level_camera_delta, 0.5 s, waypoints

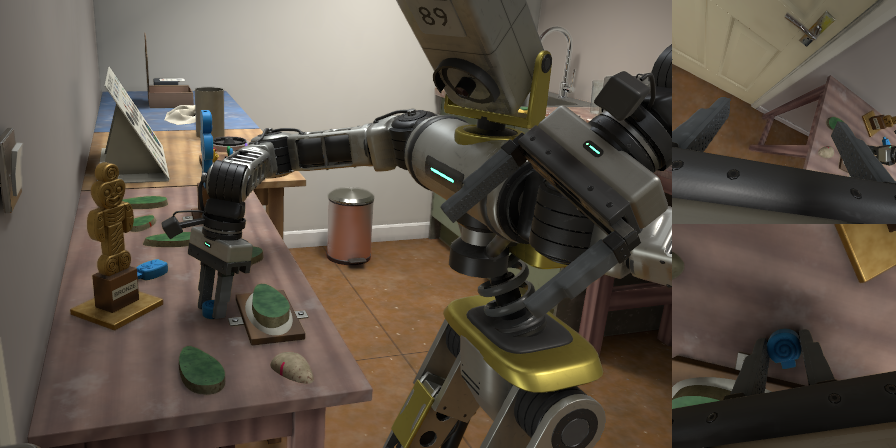R -186 498 980, -13 98 -12, -69 0 73, 33. L 139 198 506, -73 68 -9, -43 -34 84, 110. Base. Camera 514, 1 33 94, 100 -4 0

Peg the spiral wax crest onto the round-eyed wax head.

R477472522492507513467 B500500500
